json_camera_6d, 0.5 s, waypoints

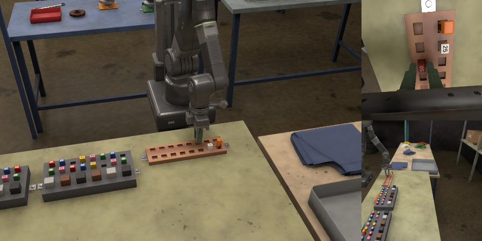R 64 64 1467, 0 80 60, 22 58 -78, 21. Base. Camera 971, 0 -80 -60
{"arm": {"position": [0.064, 0.064, 1.467], "rotation": [0.975, -0.129, 0.181, 0.222, 0.582, -0.782], "gripper": 0.021}, "base": [0.000, 0.000, 0.000]}

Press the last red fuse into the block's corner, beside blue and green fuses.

{"arm": {"position": [0.064, 0.065, 1.468], "rotation": [0.975, -0.129, 0.180, 0.222, 0.582, -0.782], "gripper": 0.000}, "base": [0.000, 0.000, 0.000]}
